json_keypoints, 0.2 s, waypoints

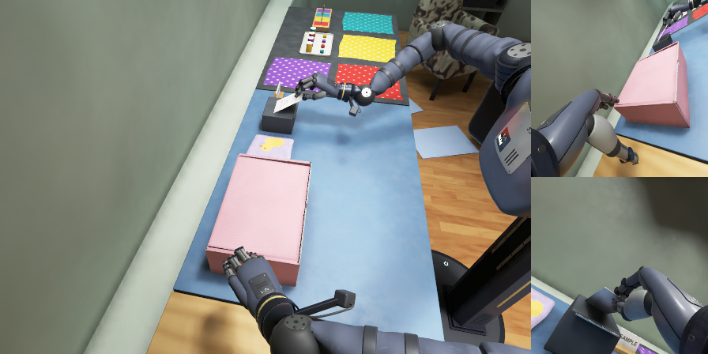R 634 -350 932, 84 -1 -54, 54 0 84, 0, tips 16 40 123, 23 51 124, 6 51 123, -10 42 56, -22 41 51. L 627 369 967, 21 -27 -94, -58 74 -34, 96, tips 15 12 123, 21 -105 124, 4 -107 125, -13 -107 122, -28 -105 102. Base. Camera 551 648 1588, 14 -66 -73, -98 -19 -1
{"right": {"points": [532.5, -348.5, 996.6, 628.2, -349.6, 923.5, 639.0, -349.6, 940.4], "thumb": [15.7, 39.7, 123.5], "index": [22.8, 50.8, 124.2], "middle": [5.8, 50.8, 123.1], "ring": [-9.8, 42.5, 56.2], "little": [-21.6, 41.5, 51.2]}, "left": {"points": [602.2, 401.9, 1080.1, 593.6, 412.1, 947.4, 660.8, 326.3, 987.2], "thumb": [15.3, 11.9, 122.8], "index": [21.1, -105.2, 124.4], "middle": [4.3, -106.6, 125.2], "ring": [-12.7, -106.7, 121.9], "little": [-27.8, -104.5, 102.1]}, "base": [0.0, 0.0, 0.000]}

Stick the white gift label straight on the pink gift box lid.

{"right": {"points": [533.6, -348.3, 1001.4, 629.2, -349.3, 928.2, 640.3, -349.3, 945.4], "thumb": [16.6, 50.1, 119.6], "index": [21.6, 45.8, 122.6], "middle": [5.5, 46.5, 121.1], "ring": [-9.9, 42.8, 56.7], "little": [-21.2, 41.5, 51.2]}, "left": {"thumb": [15.2, 12.0, 122.7], "index": [20.5, -105.6, 124.2], "middle": [4.3, -106.7, 125.1], "ring": [-12.6, -106.3, 121.9], "little": [-28.3, -103.8, 102.9]}}
